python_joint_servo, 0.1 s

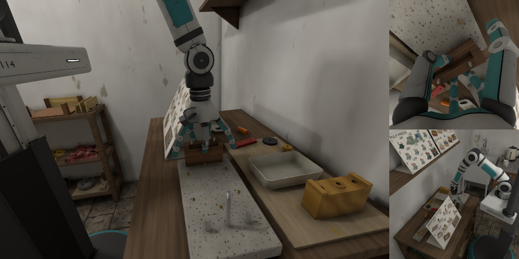R joints -12 50 108 -3 22 -89, 537 99 92, 1 -2 -100, -24 97 -2, 26, tips 0 -22 146, 89 -29 145, 12 16 145, -12 16 145, -89 -29 145. Torso joints 840. Base. Camera 563 -387 361, -9 91 -40, 100 8 -6
arm.servo_j([-0.211, 0.870, 1.885, -0.044, 0.377, -1.558])
arm.gripper.move(0.026)
arm.move_thumb(0.000, -0.022, 0.146)
arm.move_index(0.089, -0.029, 0.145)
arm.move_middle(0.012, 0.016, 0.145)
arm.move_ring(-0.012, 0.016, 0.145)
arm.move_little(-0.089, -0.029, 0.145)
torso.move(0.840)
base.move(0.000, 0.000, 0.000)

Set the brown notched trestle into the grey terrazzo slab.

arm.servo_j([-0.211, 0.872, 1.887, -0.045, 0.373, -1.557])
arm.gripper.move(0.018)
arm.move_thumb(0.000, -0.019, 0.144)
arm.move_middle(0.013, 0.014, 0.145)
arm.move_ring(-0.013, 0.014, 0.145)
